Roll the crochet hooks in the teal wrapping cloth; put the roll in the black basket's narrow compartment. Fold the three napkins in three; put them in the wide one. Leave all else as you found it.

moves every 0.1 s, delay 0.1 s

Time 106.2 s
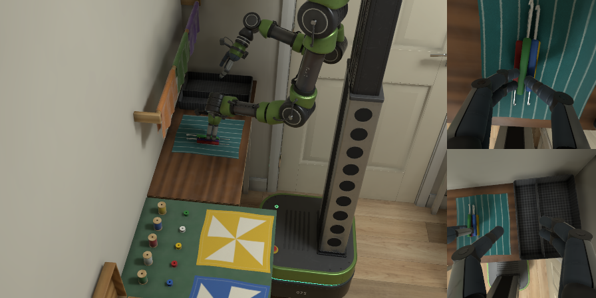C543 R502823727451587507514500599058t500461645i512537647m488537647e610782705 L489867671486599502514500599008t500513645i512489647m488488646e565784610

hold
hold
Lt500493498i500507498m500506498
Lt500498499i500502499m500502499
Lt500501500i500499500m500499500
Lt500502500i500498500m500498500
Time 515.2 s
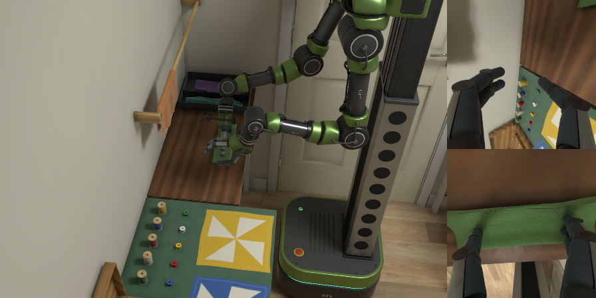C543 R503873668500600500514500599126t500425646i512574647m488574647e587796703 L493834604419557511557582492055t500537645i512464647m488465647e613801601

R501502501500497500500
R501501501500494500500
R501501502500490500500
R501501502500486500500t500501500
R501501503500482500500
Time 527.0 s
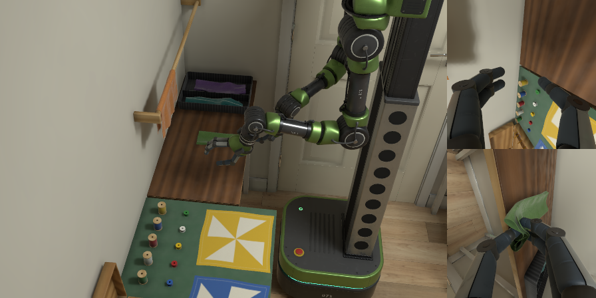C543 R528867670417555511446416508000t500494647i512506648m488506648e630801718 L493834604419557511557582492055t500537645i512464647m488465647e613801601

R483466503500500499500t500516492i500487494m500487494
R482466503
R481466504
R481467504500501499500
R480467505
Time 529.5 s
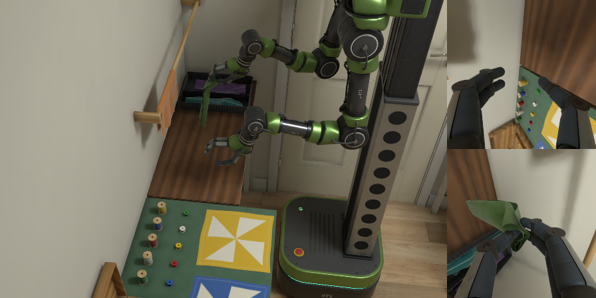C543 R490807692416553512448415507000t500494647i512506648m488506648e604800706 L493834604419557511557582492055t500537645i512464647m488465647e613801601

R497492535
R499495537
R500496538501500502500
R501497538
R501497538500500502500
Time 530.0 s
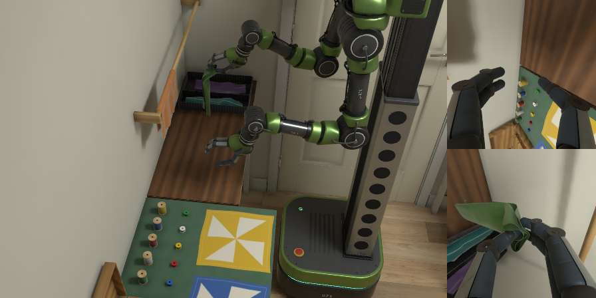C543 R489805707414550512450414507000t500494647i512506648m488506648e605800708 L493834604419557511557582492055t500537645i512464647m488465647e613801601

R501497539500500502500
R500496539
R500496539
R500496539501501502500
R500497539
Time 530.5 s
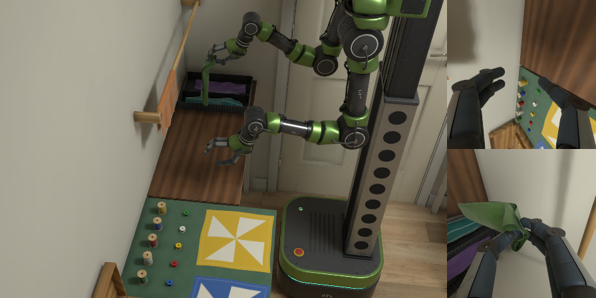C543 R489804723413549512452413507000t500494647i512506648m488506648e605800711 L493834604419557511557582492055t500537645i512464647m488465647e613801601

R499498539
R497498538500500502500
R496499538
R495499538
R493499537501500501500
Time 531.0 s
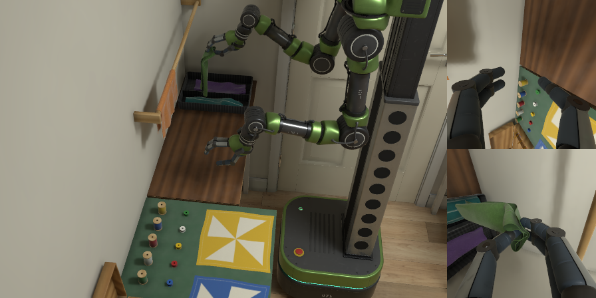C543 R488803739412547512454412507000t500494647i512506648m488506648e603800714 L493834604419557511557582492055t500537645i512464647m488465647e613801601

R492499537501500502500
R491500537
R491501537
R490502536500501501500
R489503534
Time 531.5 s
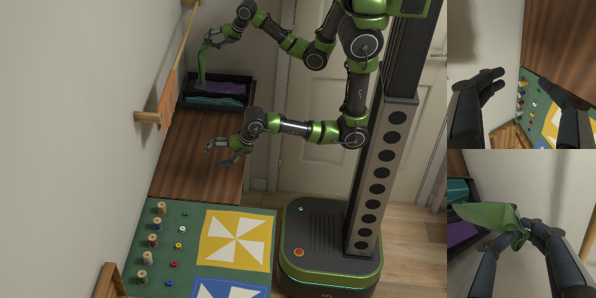C543 R483804754412545512455411506000t500494647i512506648m488506648e598798719 L493834604419557511557582492055t500537645i512464647m488465647e613801601

R488504532500501501500
R487504532
R486506528501500501500
R486508521
R487510513
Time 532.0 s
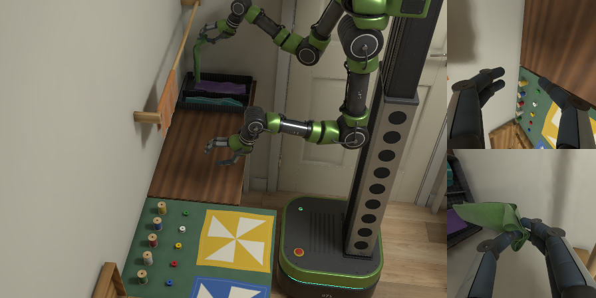C543 R478806766411544512456410506000t500494647i512506648m488506648e592796724 L493834604419557511557582492055t500537645i512464647m488465647e613801601

R489509507
R492507503
hold
hold
hold
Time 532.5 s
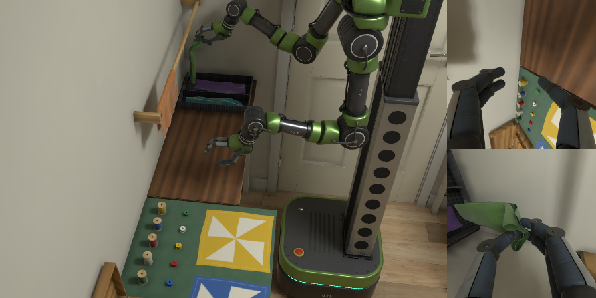C543 R474809768411544513456410506000t500494647i512506648m488506648e590795725 L493834604419557511557582492055t500537645i512464647m488465647e613801601

hold
hold
hold
R501498499
hold
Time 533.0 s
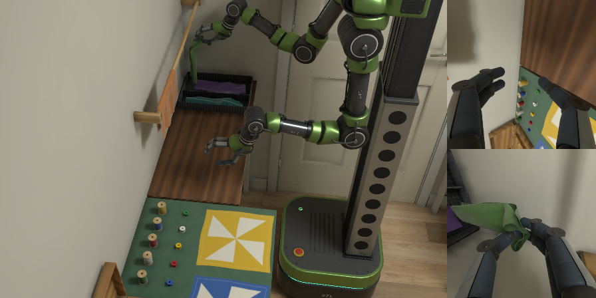C543 R474809768411544513456410506000t500494647i512506648m488506648e589795725 L493834604419557511557582492055t500537645i512464647m488465647e613801601

hold
hold
hold
hold
hold
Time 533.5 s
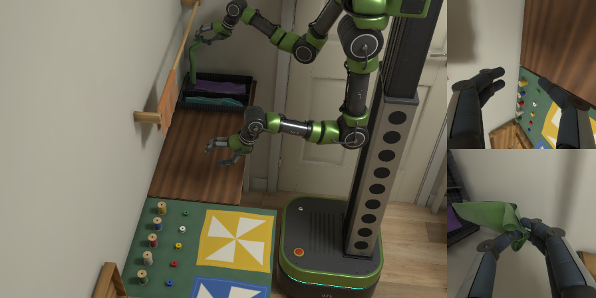C543 R474809768411544513456410506000t500494647i512506648m488506648e589795725 L493834604419557511557582492055t500537645i512464647m488465647e613801601

hold
hold
hold
hold
hold
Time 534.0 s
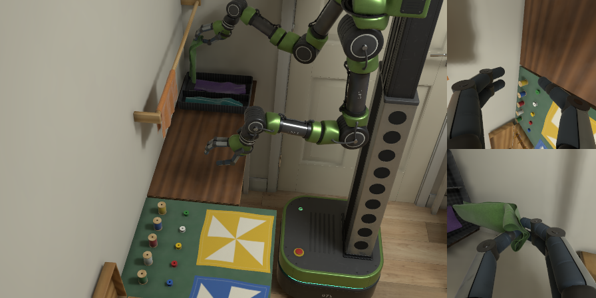C543 R474809768411544513456410506000t500494647i512506648m488506648e589795725 L493834604419557511557582492055t500537645i512464647m488465647e613801601

hold
hold
hold
hold
hold
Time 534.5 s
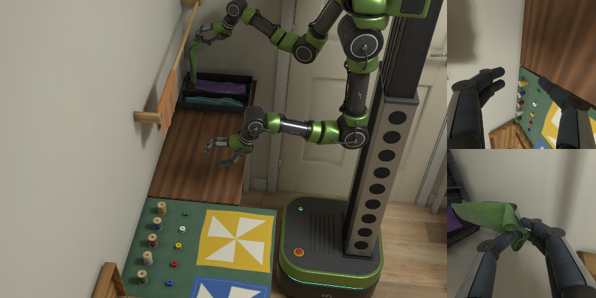C543 R474809768411544513456410506000t500494647i512506648m488506648e589795725 L493834604419557511557582492055t500537645i512464647m488465647e613801601

hold
hold
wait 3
R501502500
R501505500499500499500
R501511500499500498500
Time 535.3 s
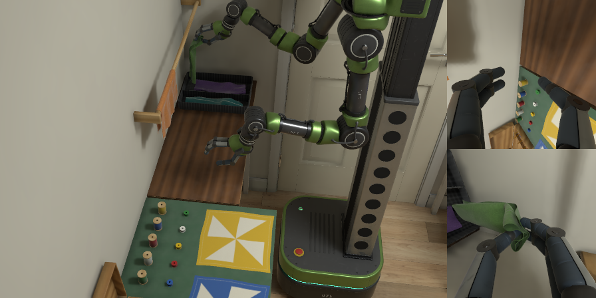C543 R474810768411544513456410506000t500494647i512506648m488506648e590795725 L493834604419557511557582492055t500537645i512464647m488465647e613801601

R502515500499500496500
R504519499499499495500
R507520499499499494500
R511519498499500494500
R515518498499500493500
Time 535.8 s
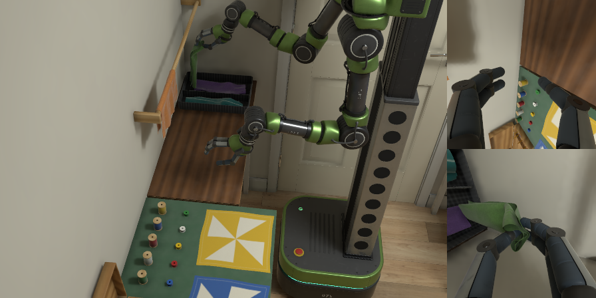C543 R476817768414550511450414507000t500494647i512506648m488506648e590795725 L493834604419557511557582492055t500537645i512464647m488465647e613801601

R518517497499500493500
R519517497499500493500
R520517497499500493500
R520517497499500493500
R520516497499500493500
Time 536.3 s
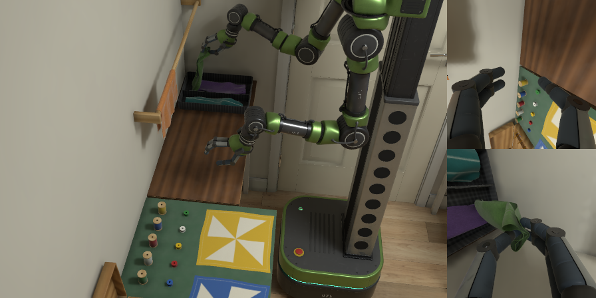C543 R483825767420559510442419509000t500494647i512506648m488506648e593796724 L493834604419557511557582492055t500537645i512464647m488465647e613801601

R519516497499500493500
R519517497499500493500
R519517498500500494500
R519517498500500494500
R519517497499500493500
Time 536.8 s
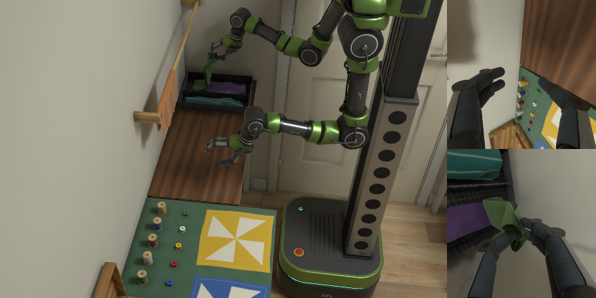C543 R491832766426566510435425509000t500494647i512506648m488506648e596798722 L493834604419557511557582492055t500537645i512464647m488465647e613801601

R519518497499500493500
R519518497499500493500
R519517497499500493500
R519517497499500493500
R519517497499500493500
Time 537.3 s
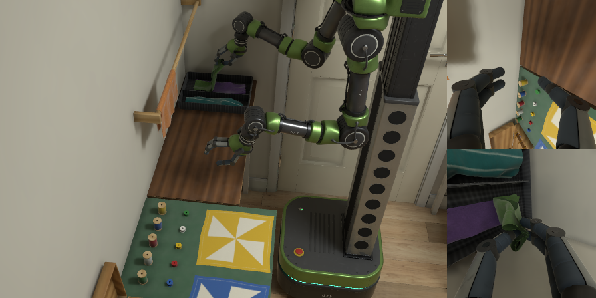C543 R498840765432573509428432510000t500494647i512506648m488506648e599798721 L493834604419557511557582492055t500537645i512464647m488465647e613801601

R519517497499500493500
R519517497499500493500
R518518497499500493500
R517519497499500493500
R516520498499500493500
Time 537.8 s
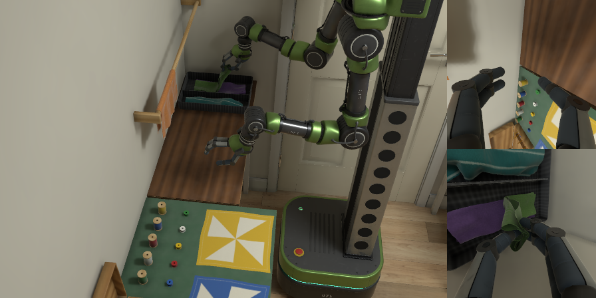C543 R506847764440580508421439511000t500494647i512506648m488506648e601799720 L493834604419557511557582492055t500537645i512464647m488465647e613801601

R516520498499500493500
R516520498499500492500
R516520497499500492500
R516520497500500492500
R516519497500500492500
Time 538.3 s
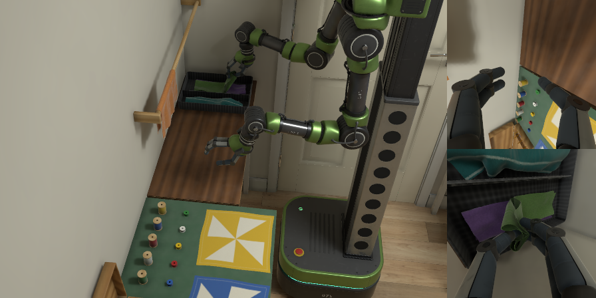C543 R512856763449586506415448512000t500494647i512506648m488506648e602799720 L493834604419557511557582492055t500537645i512464647m488465647e613801601

R517518498499500492500
R516517498499500493500
R515514498499500493500
R512511498
R509507498500500496500
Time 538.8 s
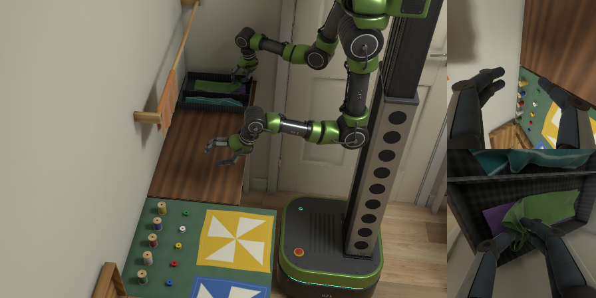C543 R518863762458590505410457513000t500494646i512506648m488506648e602799720 L493834604419557511557582492055t500537645i512464647m488465647e613801601

R506504499
hold
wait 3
Rt500513493i500489495m500489495
Rt500502496i500500497m500499497
R502500499t500489499i500511499m500511499
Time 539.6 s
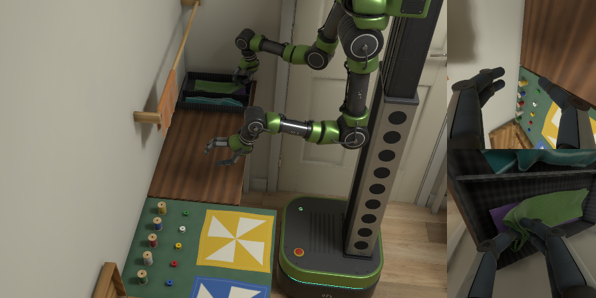C543 R520864762459591505410459513000t500494646i512506647m488506647e602799720 L493834604419557511557582492055t500537645i512464647m488465647e613801601

Rt500484500i500515500m500515500
Rt500484501i500514501m500515501
R501499500t500492500i500508500m500508500
Ri500503500m500503500
hold
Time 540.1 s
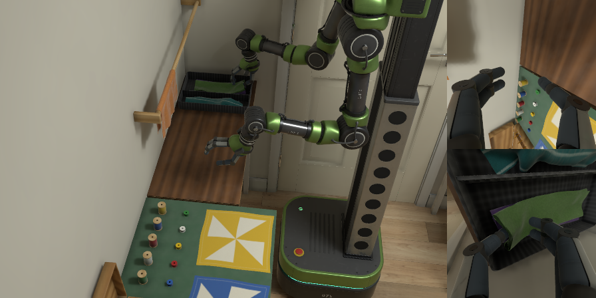C543 R520864762459591505410459513026t500478645i512521647m488521647e602799719 L493834604419557511557582492055t500537645i512464647m488465647e613801601

hold
R501498500
R502498499
R502498499
R503498499
R503497500
R504496500
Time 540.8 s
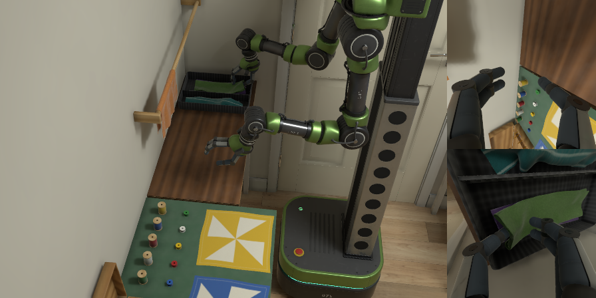C543 R520864762459591505410459513026t500478645i512521647m488522647e603800719 L493834604419557511557582492055t500537645i512464647m488465647e613801601

R505495499
R506493499
R508491499
R509489499
R511487498
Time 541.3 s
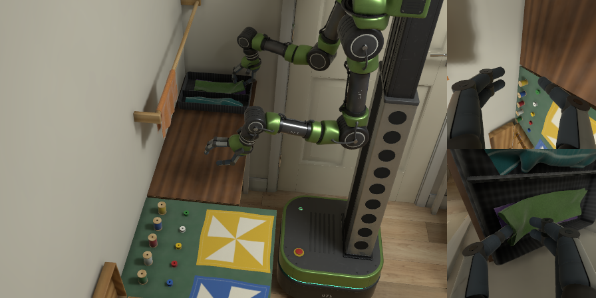C543 R522861761459591505410459513026t500478645i512521647m488522647e605800718 L493834604419557511557582492055t500537645i512464647m488465647e613801601

R511484498
R511481498
R509478499
R506480499
hold
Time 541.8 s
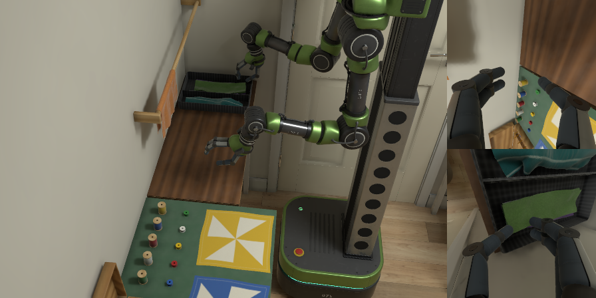C543 R526854761459591505410459513026t500478645i512521647m488522647e608801717 L493834604419557511557582492055t500537645i512464647m488465647e613801601

R501493500
hold
hold
R501499500500500501500
hold
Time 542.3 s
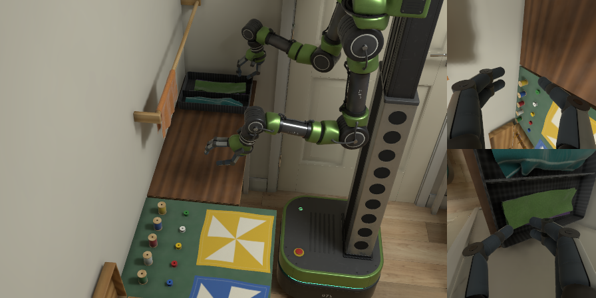C543 R526852761459591505410459513026t500478645i512521647m488522647e608801717 L493834604419557511557582492055t500537645i512464647m488465647e613801601

hold
R499497495500500503500t500496500i500504500m500504500 L500499499501500502500
R498493490501500505500t500487500i500513500m500512500 L499498499501500504500
R496488482501500510500t500487500i500514500m500513500 L498496498501500506500
R494483475502500514500 L497495497501500508500
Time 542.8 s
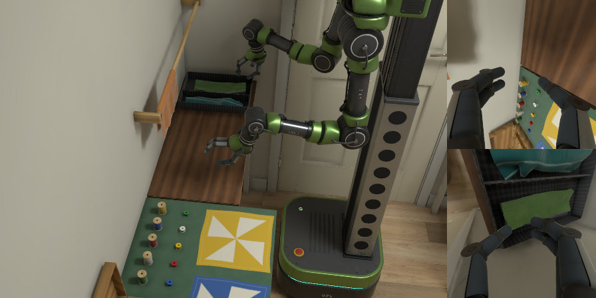C543 R526851759456590506411455512041t500470645i512529647m488528647e610801715 L492834604418555512555583493055t500537645i512464647m488465647e614801601

R492479469502500518500t500496500 L496493495502500511500
R490476464502500521500 L495493495502501512500
R489476461502499522500 L495492495502501513500
R488476459502499522500 L494492495502501514500
R488478459502499522500 L494493495502501514500
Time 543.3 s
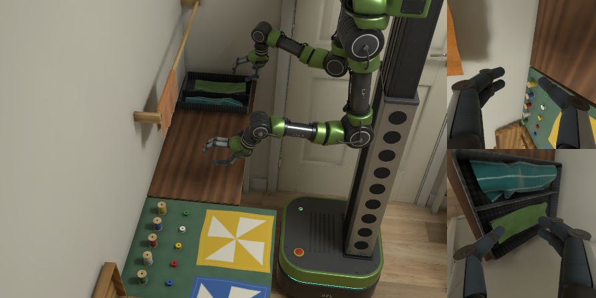C543 R521842746434575509426434510054t500464645i512536647m488535647e624801708 L490831603410542514542591494055t500537645i512464647m488465647e619800601

R488480458502499521500 L494493495502501514500
R487483457502499521500 L494492496502501514500
R487485456502499520500 L494492496502501514500
R487487455501498519500 L494492495502501514500
R487488454501498519500 L494492495502501514500
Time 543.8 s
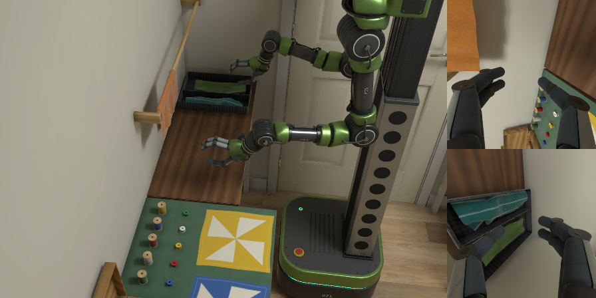C543 R515834729416553511447415507054t500464645i512536647m488535647e637800707 L486828601404523516523597497055t500537645i512464647m488465647e622800603

R487490454501497519500 L494492495502500514500
R487490454501497519500 L493492495502500514500
R487490454501497519500 L493492496502501513500
R486490454501498519500 L492491497503501513500
R486490454501498518500 L491491497503501514500
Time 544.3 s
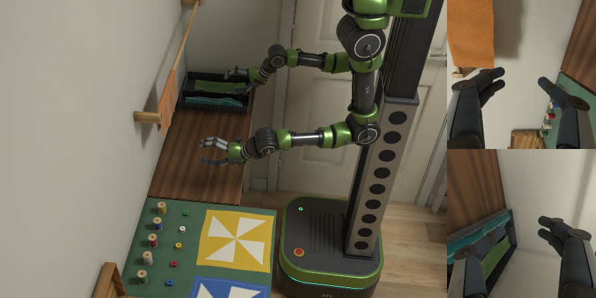C543 R508829710405529509471404504054t500464645i512536647m488535647e642799712 L483824599402504518504600500055t500537645i512464647m488465647e622800604

R486490454501498518500 L490490497503501514500
R486490454501497518500 L490490497502501514500
R486490454501497518500 L490489497502501513500
R485489453501497519500 L490489497502501513500
R485490453501497518500 L489489497503501513500
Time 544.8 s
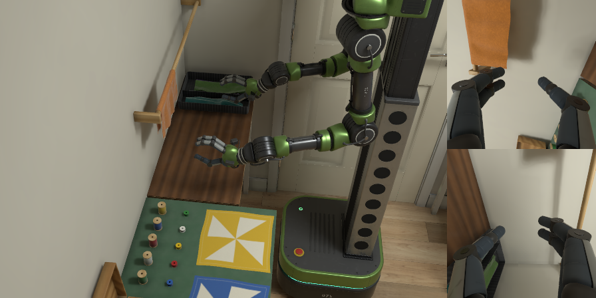C543 R502825692400504507496400501054t500464645i512536647m488535647e637800716 L479820598403485519485599504055t500537645i512464647m488465647e619800604

R484489454501497518500 L488488497503501514500
R484489455501497518500 L487488498503501514500
R482488457501498518500 L486488498502501513500
R479487459501498517500 L485488499502501513500
R476486461501498516500 L485488499502501512500
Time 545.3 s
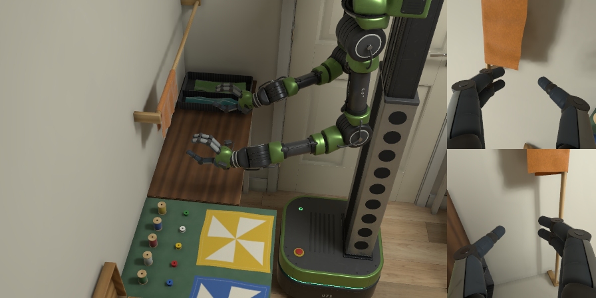C543 R494820673402478504522402500054t500464645i512536647m488535647e625801713 L473815597408466520467594508055t500537645i512464647m488465647e613801602

R474485463500497515500 L484488500502501511500
R471483465500497515500 L483489501502501509500
R469483468500498514500 L482489502502501508500
R466483471500498513500 L481489502502501508500
R464484474500498511500 L480490503502501507500
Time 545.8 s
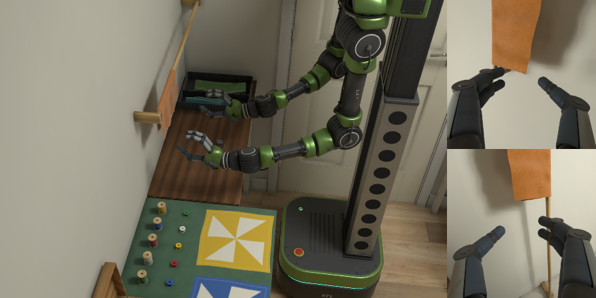C543 R482814659409458501542409500054t500464645i512536647m488535647e609801703 L466810598414453520454588511055t500537645i512464647m488465647e604802600

R462485478500498510500 L478491504501501505500
R461486482500499508500 L477492505501501504500
R462488487 L477492505500500502500
R465490493 L479493505
R472492497 L484495505
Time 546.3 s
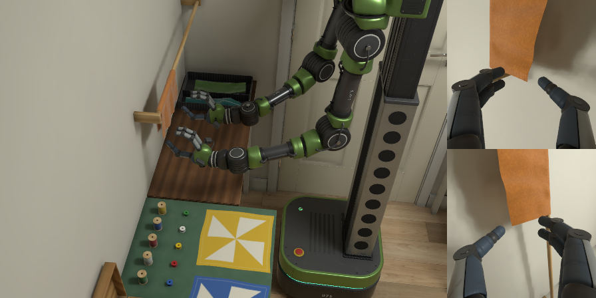C543 R466808651415447500553415500054t500464645i512536647m488535647e592796693 L456807599418447520448585513055t500537645i512464647m488465647e594801599

R480494499 L489496504
R488496500 L494497503
hold
hold
hold
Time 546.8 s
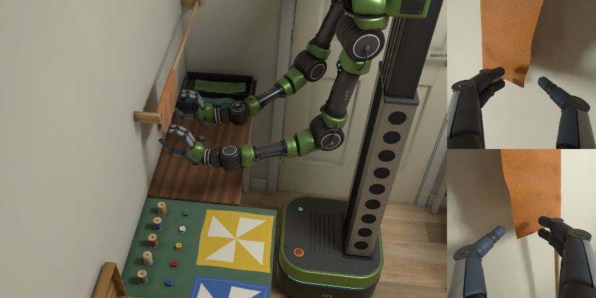C543 R459806650415447500553415500054t500464645i512536647m488535647e587794691 L452806600418447520448585513055t500537645i512464647m488465647e591801599

hold
hold
hold
R502500502
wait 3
R500497501 L500497501
R499495501 L499495501
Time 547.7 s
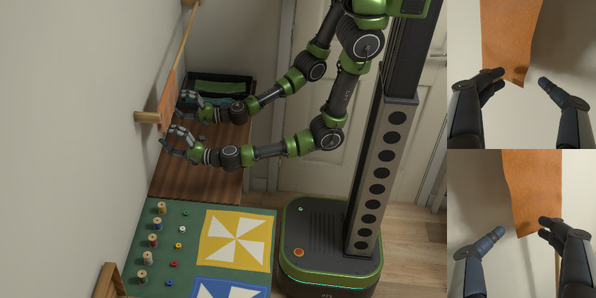C543 R459806650415447500553415500054t500464645i512536647m488535647e587794691 L452806600418447520449585513055t500537645i512464647m488465647e591801599

R498491501500500501500 L499490501
R499489501 L500486501
R500486501 L500483501
R501484500 L501482501
R501485501 L501482501
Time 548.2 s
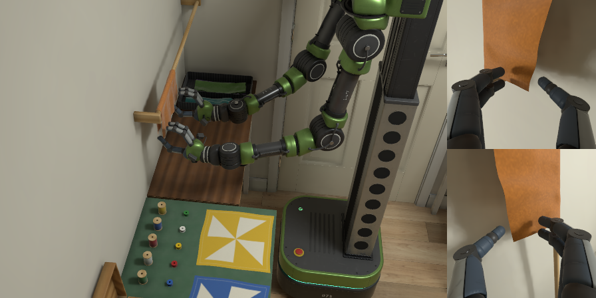C543 R458803650415447500553415500054t500464645i512536647m488535647e588794692 L452802600418447520449585513055t500537645i512464647m488465647e591801599

R501486501 L502484501
R501490501
L501494501
hold
hold
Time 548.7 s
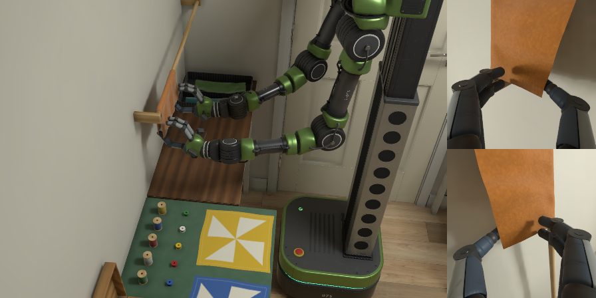C543 R458799650415447500553415500054t500464645i512536647m488535647e588794692 L452797600418447520449585513055t500537645i512464647m488465647e592801599

hold
hold
hold
L502498501
hold
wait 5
